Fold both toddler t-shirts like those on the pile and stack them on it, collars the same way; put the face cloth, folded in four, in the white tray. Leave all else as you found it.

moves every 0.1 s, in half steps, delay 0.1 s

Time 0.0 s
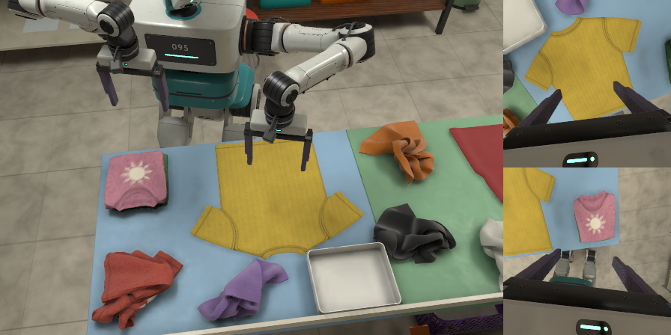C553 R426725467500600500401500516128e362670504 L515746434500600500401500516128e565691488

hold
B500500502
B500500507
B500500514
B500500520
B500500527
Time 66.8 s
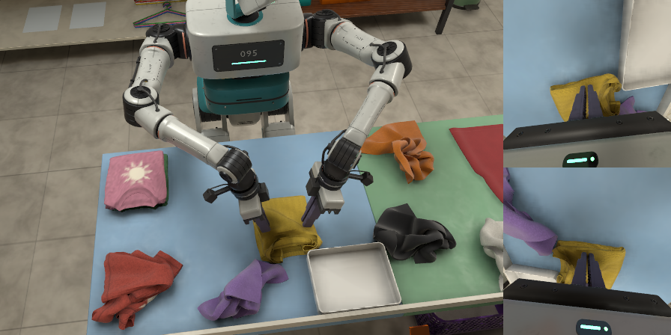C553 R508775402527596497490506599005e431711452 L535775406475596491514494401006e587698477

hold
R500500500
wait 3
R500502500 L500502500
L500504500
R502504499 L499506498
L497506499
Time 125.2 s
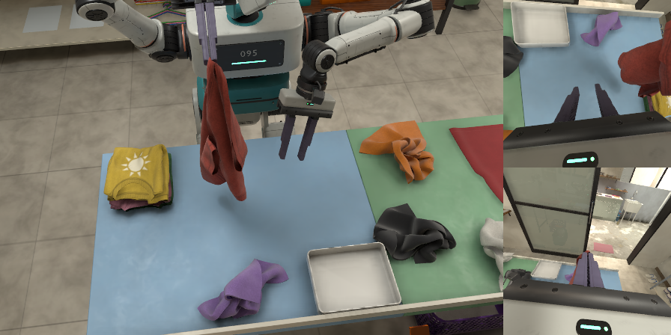C553 R480651423511543411401500488002e408660490 L524739433480591463404474488040e601681498

hold
hold
hold
hold
hold
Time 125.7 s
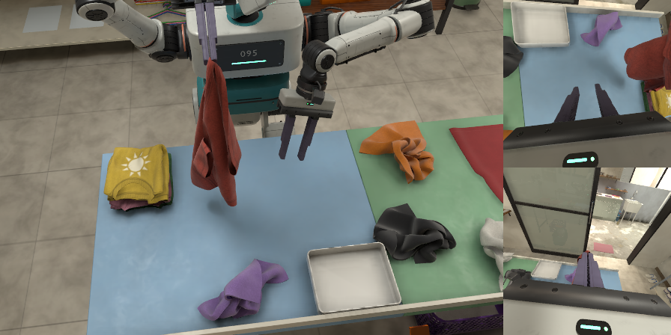C553 R480651423511543411401500488002e408660490 L524739433480591463404474488040e601681498

hold
hold
hold
hold
hold
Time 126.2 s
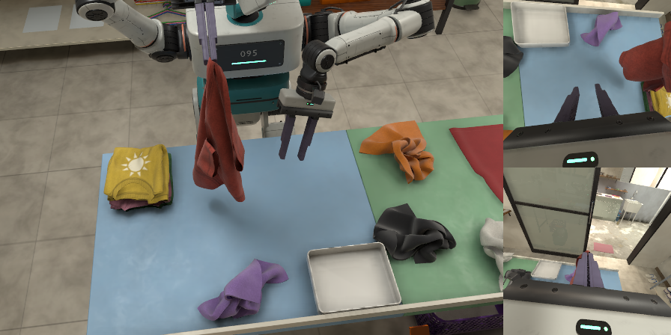C553 R480651423511543411401500488002e408660490 L524739433480591463404474488040e601681498

hold
hold
hold
hold
hold
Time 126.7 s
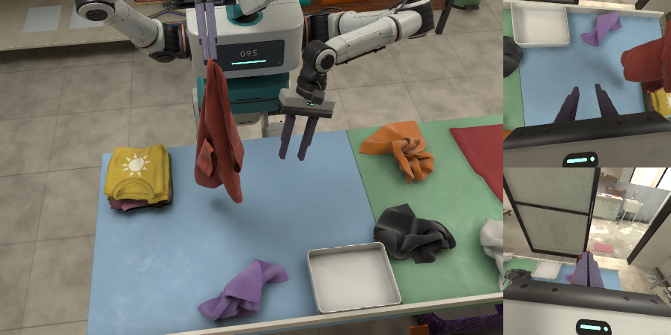C553 R480651423511543411401500488002e408660490 L524739433480591463404474488040e601681498

hold
hold
hold
hold
hold
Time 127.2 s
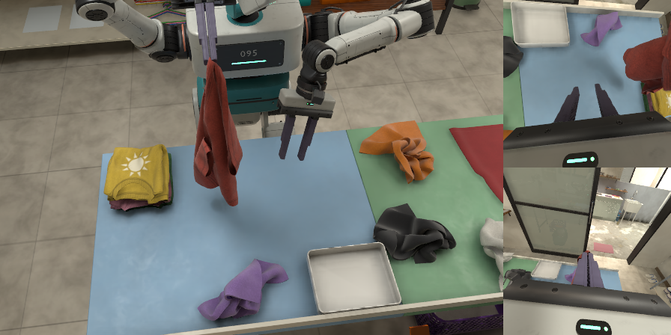C553 R480651423511543411401500488002e408660490 L524739433480591463404474488040e601681498

hold
hold
hold
hold
hold
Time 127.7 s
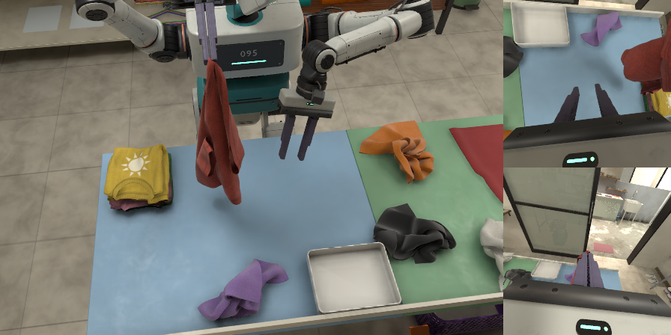C553 R480651423511543411401500488002e408660490 L524739433480591463404474488040e601681498

hold
hold
hold
hold
hold
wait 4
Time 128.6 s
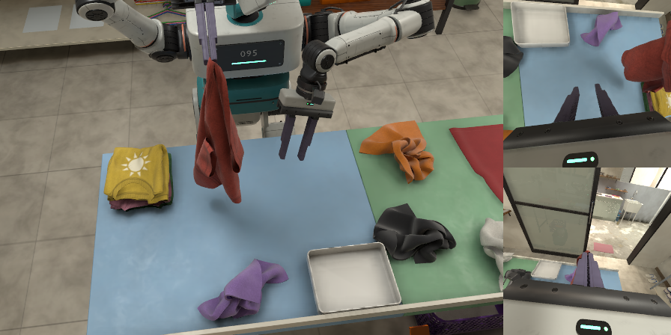C553 R480651423511543411401500488002e408660490 L524739433480591463404474488040e601681498

hold
hold
hold
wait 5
R501500502498498501500 L502498499503498503500
R502500506497494499500 L503494501508494505503
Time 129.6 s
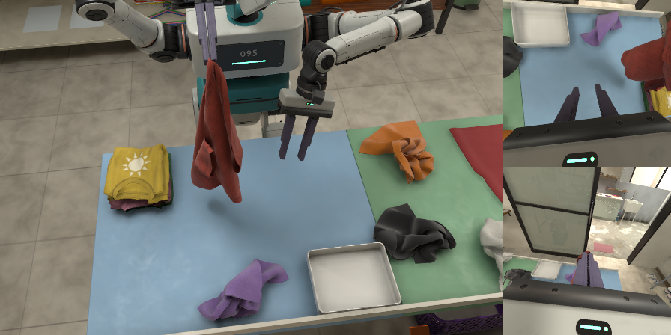C553 R480651423511543411401500488002e408660490 L524739433480591463404474488040e601681498

R501500508499488498500 L504490501514492508500
R500500511500486500500 L504486501519490510500
R502502510500484500500 L504484501522488513500
R504502511497482499500 L507484502523488517500
R502502512497480499500 L507484502523486517500
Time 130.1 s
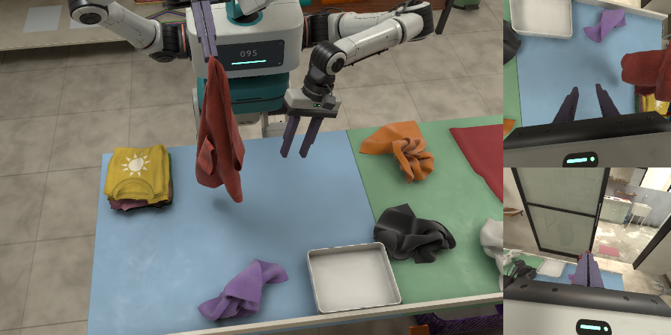C553 R480651425521542412403500477002e403663490 L525735433474593474408468476043e601683497

R503500514499480498500 L506484500523486515503
R503500514499480498500 L506484500523486515500
R505502513499480498500 L509484501525486516500
R504502511499480498500 L507482502525486516500
R503502514497482499500 L506484500523486515503
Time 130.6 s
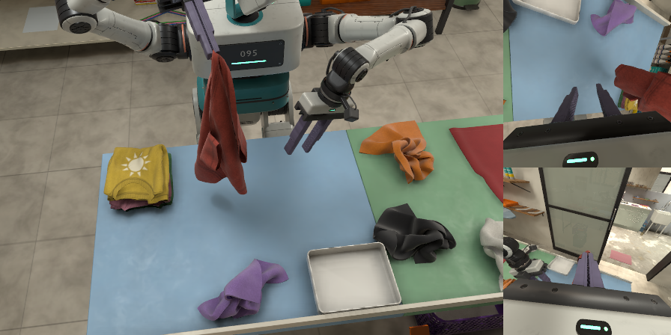C553 R481652429539540417409501458002e394670488 L527730434460591493420462455046e601687494

R502500512497482499500 L506484500523486515500
R505500513499480498500 L507482502523486517500e498506494
R502502512500480500500 L507484502523488517500
R503500514497480499500 L506482500524488515500
R503502514497482499500 L506482500524486515500
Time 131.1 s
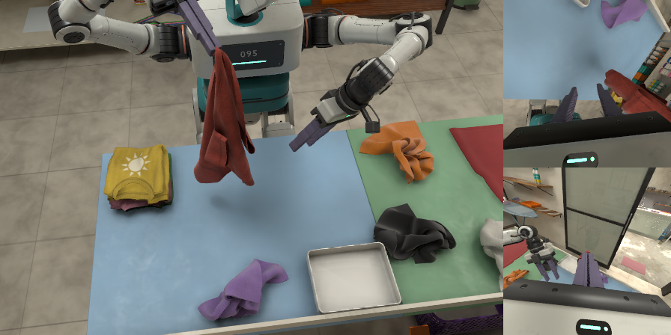C553 R482652432552539424417501444002e389675487 L529726434448585505431462438049e601689492

R502502512499482498500 L507484502523486517504
R505502513499480498500 L507484502523486517500
R505500513497480499500 L506484500524486515505
R502502512498482501500 L506484500524486515500
R502500512499482498500 L507482502523486517500
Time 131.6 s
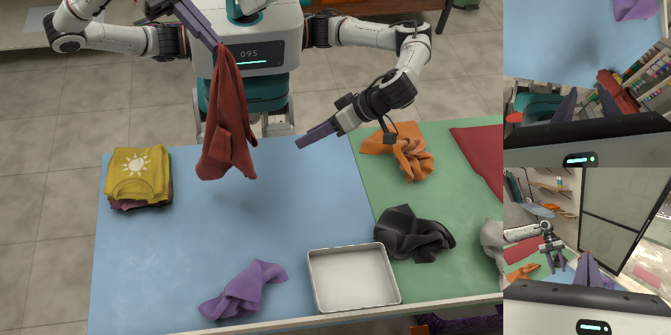C553 R483653436566537434429501430002e385680486 L531721434435574516446469422054e601693490

R502502512499480498500 L509482501523486517500
R503500514497480499500 L507484502523486517503
R503500514499480498500e491512499 L505484502523486517500
R505502513499480498500 L507482502525486516500
R503502514497482499500 L506482500524488515500
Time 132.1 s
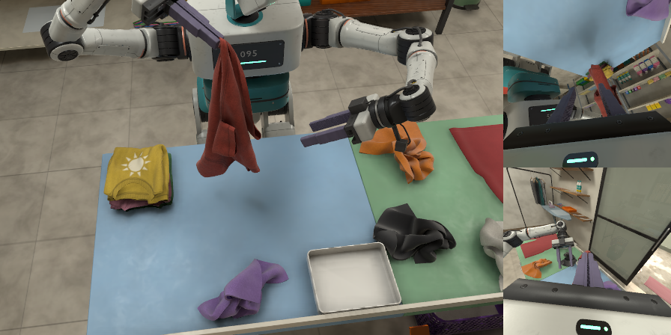C553 R484653439577535447443501418002e382685484 L533717434421558521462481410057e604697490

R502502512497482499500 L506484500523488515503e511510507
R502500512500482500500 L507484502521488516500e514508510
R504500511500484500500 L507486502520488514500
R503502508499488498500 L504490501516492509500
R502502506499492498500 L502492499511494507500
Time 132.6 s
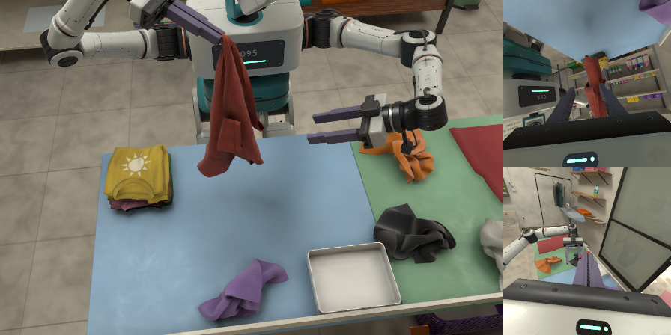C553 R485653443585534460457500410002e382689482 L535712435412542522474496403060e607700492

hold
R501498502500498500500
hold
L500500500
hold
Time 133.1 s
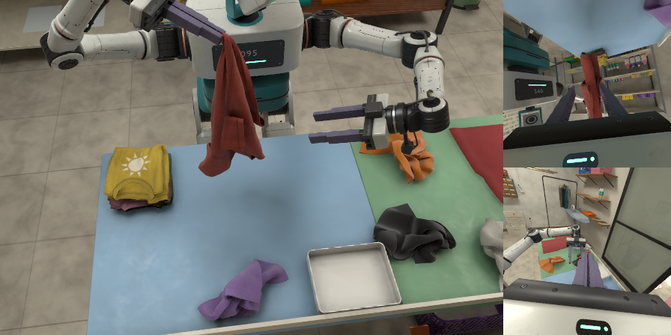C553 R485653443587533463461500408002e382690482 L535711434410538521477500403060e608701492

hold
hold
hold
hold
hold
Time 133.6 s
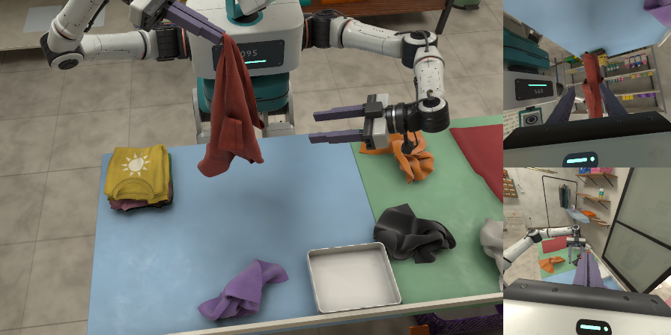C553 R485653443587533463461500408002e382690482 L535711434410538521477500403060e608701492

hold
hold
hold
hold
hold
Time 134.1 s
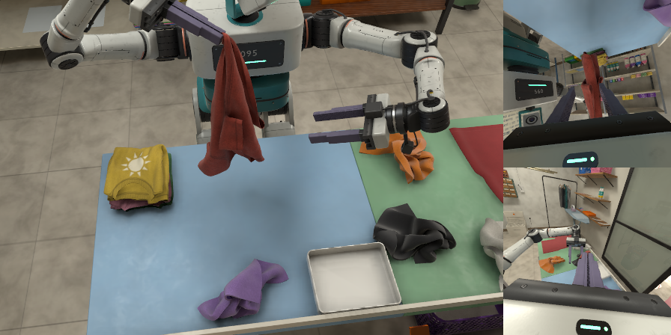C553 R485653443587533463461500408002e382690482 L535711434410538521477500403060e608701492

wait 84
L489496500501504502497
L476492498501508502492
L464492496501512502500
L456492497501516502486
L448492498501520504500
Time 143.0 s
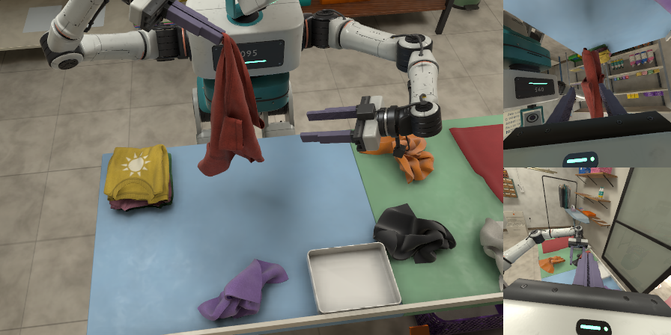C553 R485653443587533463461500408002e382690482 L528709434412537530468500405045e601701486

L445494501501522504496
L448500502501520502500
R500500500 L449504506501514502500
L454508513
L462514518e510498505
